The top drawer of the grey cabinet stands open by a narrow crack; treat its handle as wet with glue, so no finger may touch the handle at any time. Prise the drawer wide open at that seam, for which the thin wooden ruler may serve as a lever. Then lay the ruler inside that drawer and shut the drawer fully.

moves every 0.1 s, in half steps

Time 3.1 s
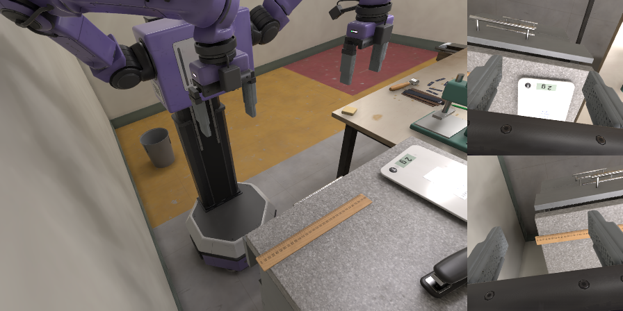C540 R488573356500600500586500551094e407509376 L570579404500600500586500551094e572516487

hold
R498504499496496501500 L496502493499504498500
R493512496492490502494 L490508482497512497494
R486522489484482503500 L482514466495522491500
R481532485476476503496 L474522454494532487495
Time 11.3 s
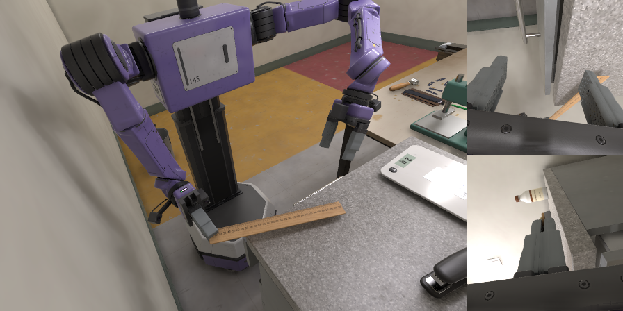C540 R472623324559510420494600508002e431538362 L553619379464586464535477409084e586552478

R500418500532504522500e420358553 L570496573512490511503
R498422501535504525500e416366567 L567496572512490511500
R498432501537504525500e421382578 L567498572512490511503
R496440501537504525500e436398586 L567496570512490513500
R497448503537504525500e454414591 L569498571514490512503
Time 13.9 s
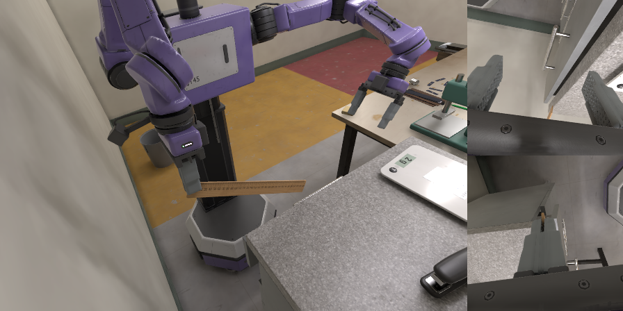C540 R469591328501599485450513586002e438498404 L582617409454585473551500414093e586557504

R507540488
R508544485
R509546487
R505548490
R503550495
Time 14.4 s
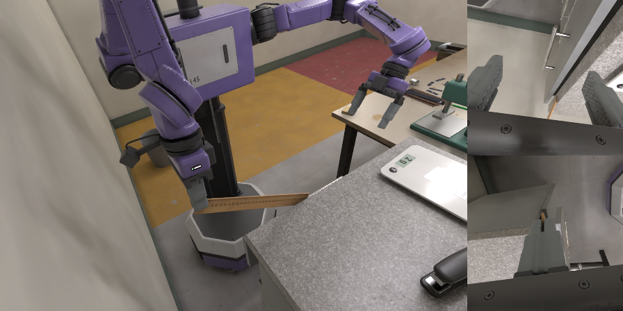C540 R470601325500599486450513586002e441502398 L582617409454585473551500414093e586557504

R501550498
R501544498
R501536498
R504520493500496500500
R509508487502492501500
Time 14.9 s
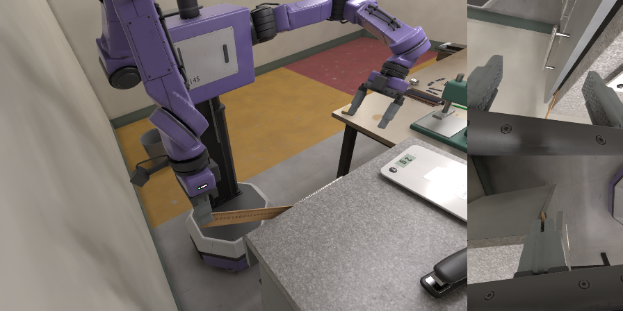C540 R471610324501599485449513585002e443506394 L582617409454585473551500414093e586557504

R512500478502488501500 L502508499504500493500
R515500473505484503500 L504518499510500485500
R516498470506480505500e504524472 L506532498515500475500
R518500470506476505500e506526471 L508540500519500467500
R522498468503472503500 L510546499522500462500
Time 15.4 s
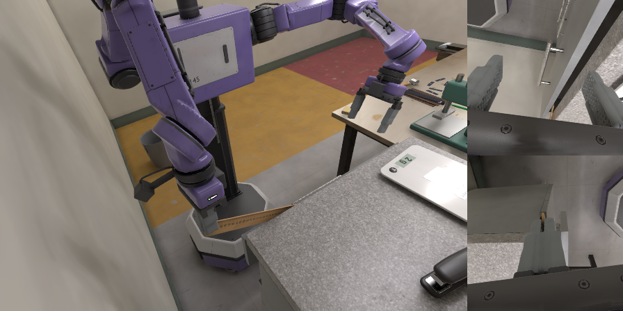C540 R474610319499600490439507579002e443511388 L583622409467592480551500414093e587556501

R524498470501470502500 L512544498524500462500
R522500475501474502500 L510536499519500467500
R517502480500478500500 L508526500515500475500
L504516501508500485500
R505500496498494501500
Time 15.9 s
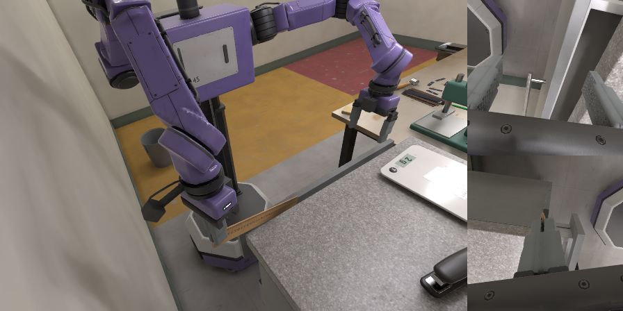C540 R479610313501600492425506566002e443515382 L585630409489599494551500414093e587553493

hold
hold
hold
R497496503498502501500 L499514498503500495500e502508491
R493490506498504499500 L500532500506500492500
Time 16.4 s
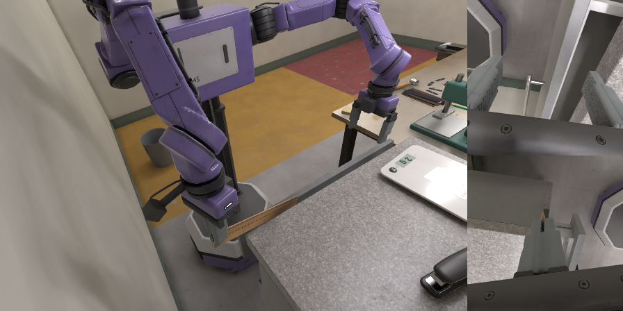C540 R479610313500600491425506566002e443514383 L585631409491599494551500414093e587553493

R491480511495508497500 L500550500507500488500
R488476516496510495500 L501558502507500488500
R485470519494512495500 L500562500505500490500
R483470520496512495500 L501558502504500493500
R483470520496514495500 L500550500
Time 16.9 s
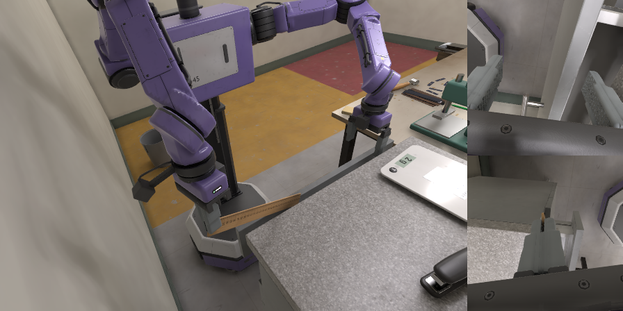C540 R476604317503599487431511571002e441508389 L585644409499600499551500414093e588555486

R487472520496514495500 L499540502501500498500
R498480528495510491500 L494522508
R511494536495508489500 L487508520
R532512551495504483500 L474498545497500505500
R550528562496500478500 L458496569496500514500e499516582
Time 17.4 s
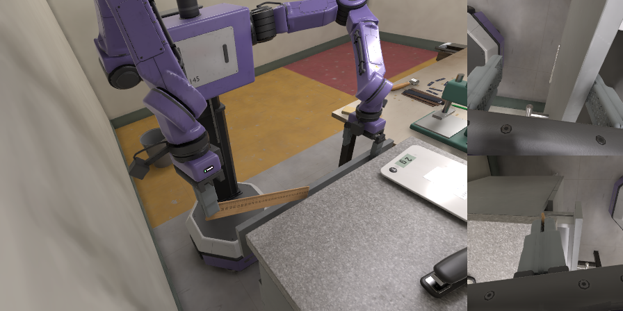C540 R477601324509598482438519576002e438502396 L584649412499600500551500414094e588556488

R561536572496498474500 L444494594494500523500e492526613
R562538575496498474500 L436492607494498529500
R562538575496498474500 L432492614493498531500
R563540573496496474500 L430492615493498531500
R563544573497496476500 L431494612493498531500
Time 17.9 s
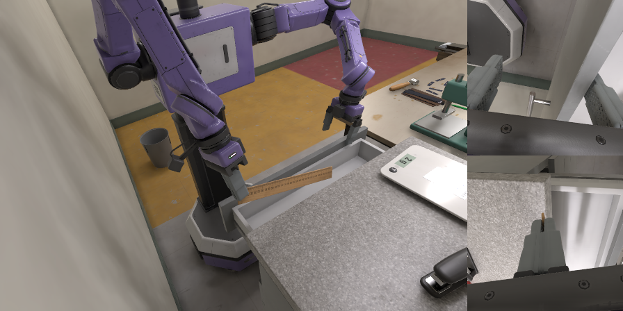C540 R491610340528594480442534574002e437501398 L570647435479598493551505414094e582563517

R563546571497498476500 L432494610495498531500
R561550572498498478500 L432494610495498531500
R561552572498498478500 L432494610494498529500
R561552572498498478500 L433494605494498529500
R561550572496498478500 L439494595495498526500
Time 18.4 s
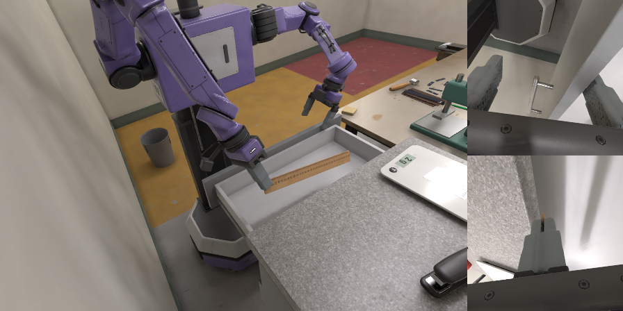C540 R506622356544587478448545572002e440505392 L556646460458590486551511415094e560572545

R561550572496498478500e527546458 L453494574498498521500
R561550572496498478500e531554457 L469496551500498515500
R561552572498498480500e536562460 L485498525
R560550568498498480500
R553542557499498482500
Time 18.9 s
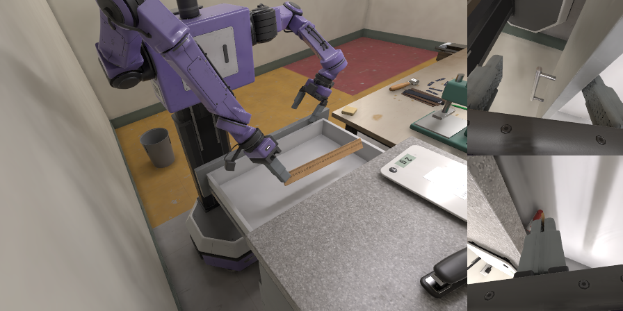C540 R520634372558578476455555571002e448517384 L549645470449584484551515415093e548571553

R540532544498498486500 L500502500500500500500
R523518527
R508508512499498496500 L498500501
hold
hold
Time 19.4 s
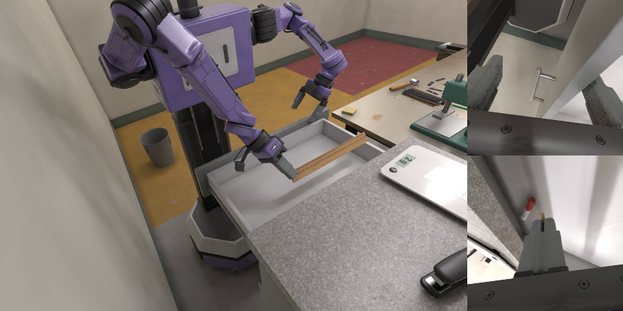C540 R525638378563574476458559569002e452523382 L549645470449584484551515415093e548571553

hold
R500524500494500495500 L502492499
R499552498488500493500 L503484497
R500584500482500489500e539594476 L504474493
R502598499477500486500e531622464 L503468491
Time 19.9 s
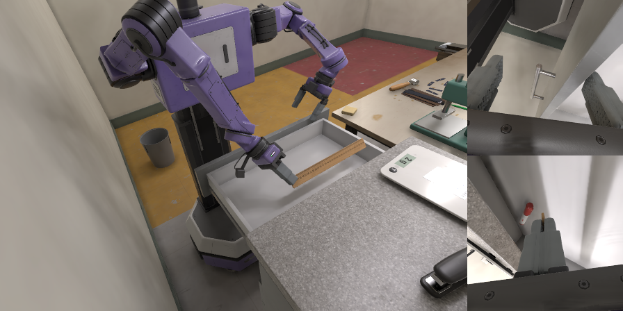C540 R526646378566570471460564565002e457532381 L549643470449584484551515415093e549571553

R500600500479500485500e520630463 L505466490
R496588501482500489500e510616472 L505466488
R496562501e501582481 L503470491
R498538501495500497511e496552487 L502474493
R501516498e493526490 L501484502
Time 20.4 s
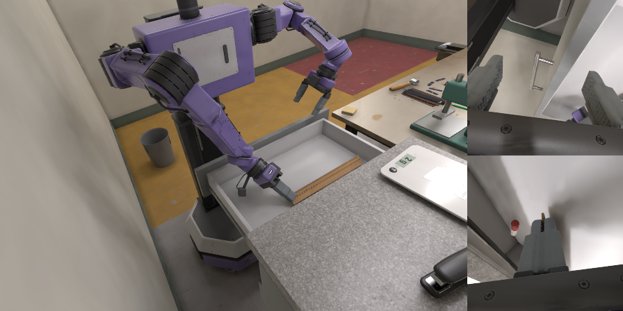C540 R526664378570561463466574557012e459555374 L550635468449585484551515415093e550569553

R501500496 L498494507500500500460
R495492497 L495500512500500500460
R487484504501500502506 L491500513500500500460
R480472510503500503500 L490500515
R476458511508500506521 L491502517
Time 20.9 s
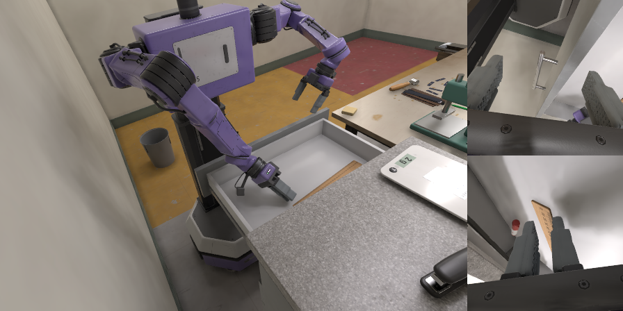C540 R524662379570562464465574557019e458553373 L549635470449585484551515415093e546569555

R481436506517500509500 L493510512
R487418500525502513521e445408485 L496522507500500500460
R493404496530502518500e433394491 L499536502500500500460
R494398495532500518522e436388509 L500546500500500500462
R495394497532498518500e445382531 L500550500
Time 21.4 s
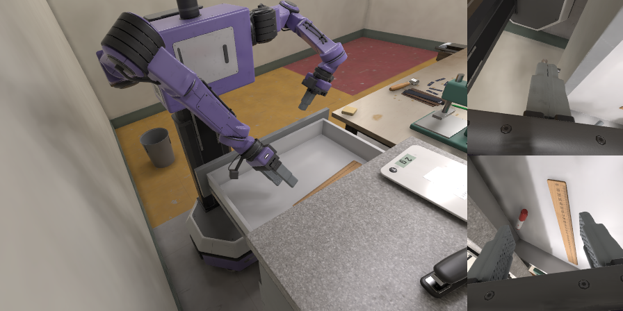C540 R520643379562574476458558570083e446532372 L548640472449584484550515415000e546570555

R497396497530500518511e461382558 L500548500
R497408497527500515500e475398570 L500542500
R499428498522500510500 L500534500
R499458498 L500522500
R499482498505500503500
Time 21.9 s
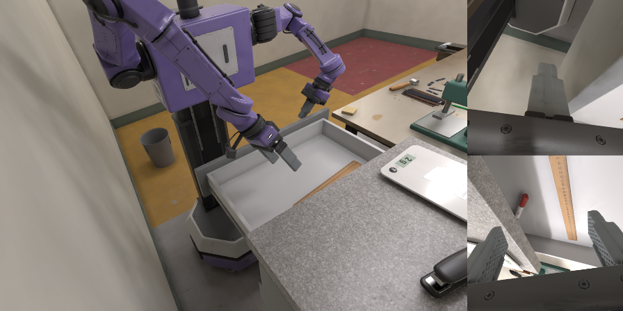C540 R520625378555583491453540579094e440511385 L548650472449584484550515415000e548572553

hold
hold
hold
L507500489
L517500472499500502500
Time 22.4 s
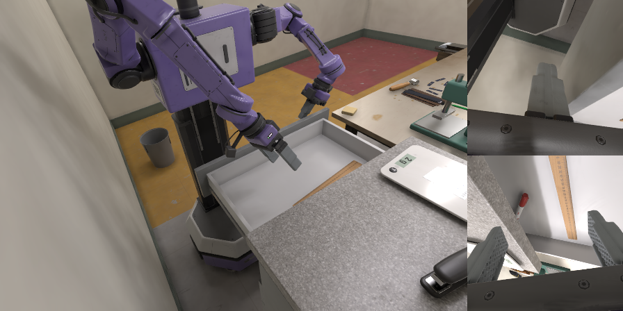C540 R520624378555583491453539579094e441510385 L549650471449584484551515415000e549572553

L535502442493498511500
L550504416487494519500e580518441
L564508393482492516500
R503502497 L572510385480492510500
L573508382477494501500
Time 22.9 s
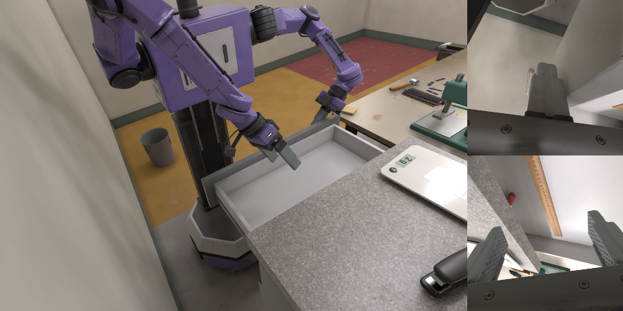C540 R520624378555583491453539579094e441510385 L559651453441577475552512415000e566574540

L573506382476494490500
L569506388473494481500
L566506393473492473500
L560506401471492467500
L554504409473490464500
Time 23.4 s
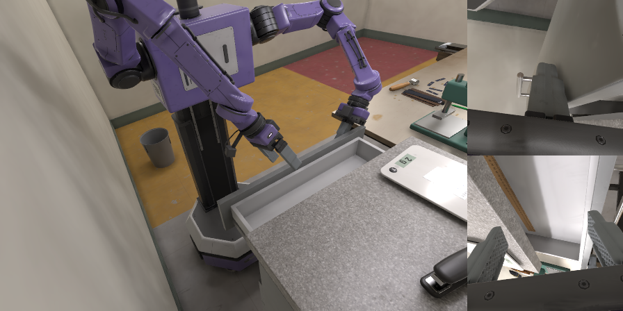C540 R520624378555583491453539579094e441510386 L574653428454578457555487418000e581565520

L548504421473490464500
L542504431475488464500
L538504437473488464500
L537504441473486464500
L534504446473486464500
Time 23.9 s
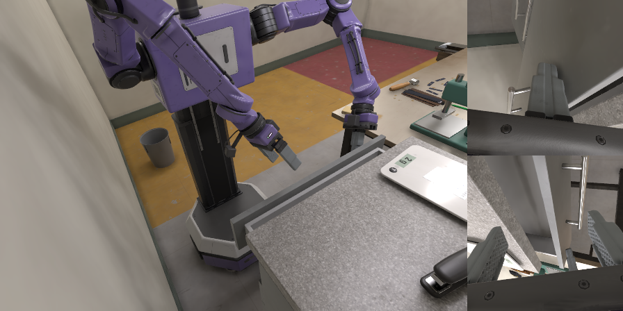C540 R520624378555583491453539579094e441510386 L584654412481576438554455429000e584561512

L529504450473484466500
L526502453474484468500
L526500455474484468500
L529500458474482468500
L529500458472480469500
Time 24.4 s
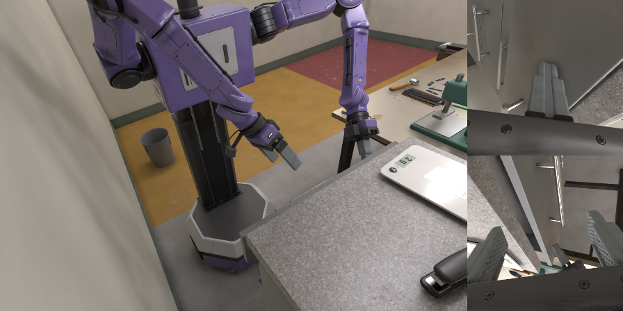C540 R520624378554583491453539579094e441510386 L590655402507563422546429447000e587551492

L528500460471478471500
L526500461471478471500
L525500463474480474500
L524500462477484478500
L522500462483490486500
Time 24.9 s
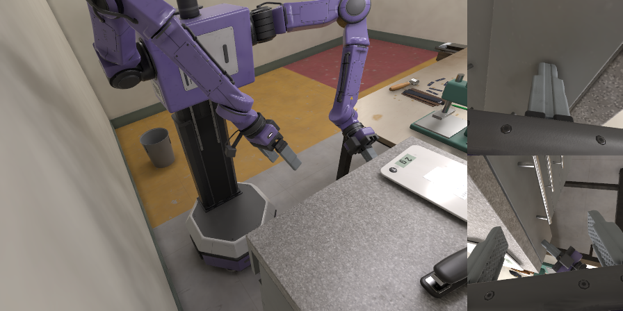C540 R520624378555583491453539579094e441510386 L595655393532540414535411471000e587558477

L522498462491494492500e496520474
L520498469
L516500476
hold
L501500496
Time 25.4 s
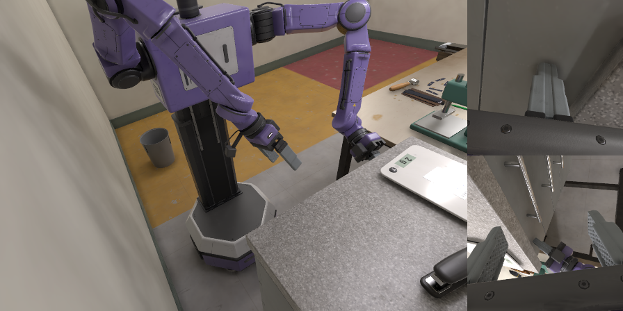C540 R520624378555583491453539579094e441510385 L599655387535536414533409476000e586561473

L496500507
L486498523
L469496549
L458488569502500501510
L456476576510500505500e508468575
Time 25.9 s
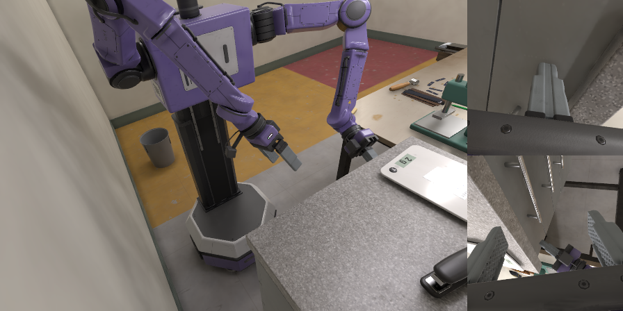C540 R520624378555583491453539579094e441510385 L594654394535536414533409475004e587559478

L460462570518500511537
L466450554525500515500
L470440538529502521538
L476436526532502522500
L483438522533500519523
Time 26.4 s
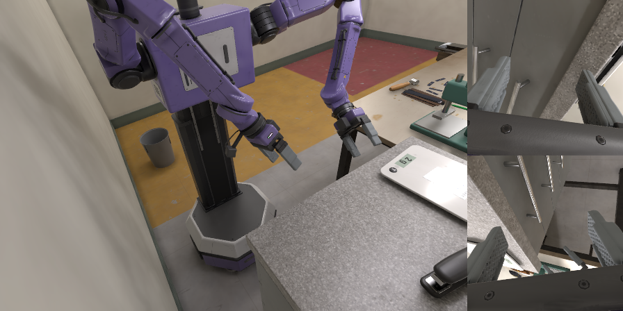C540 R520624378554583491453539579094e441510386 L587643406529556422543420459077e585542493

L489448518528500517500
L494462514522498512500
L498478507
L501490504
hold
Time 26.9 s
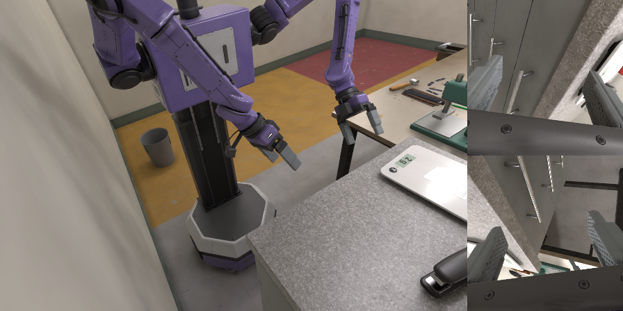C540 R520624378555583491453539579094e441510386 L586635409525569432550431448094e578525490

hold
hold
hold
hold
hold
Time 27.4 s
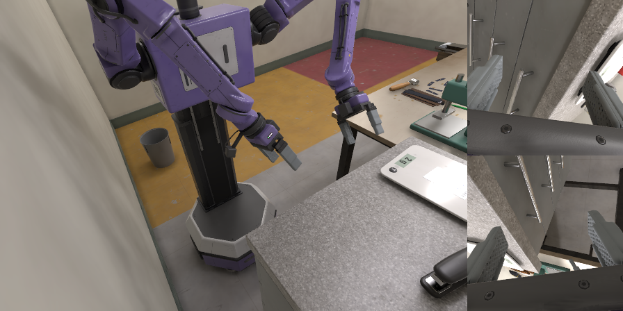C540 R520624378555583491453539579094e441510386 L586635409525569432550431448094e578525490

hold
hold
hold
hold
hold
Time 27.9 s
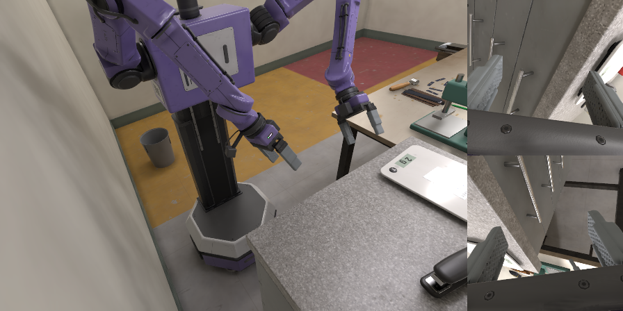C540 R520624378554583491453539579094e441510386 L586635409525569432550431448094e578525490

done
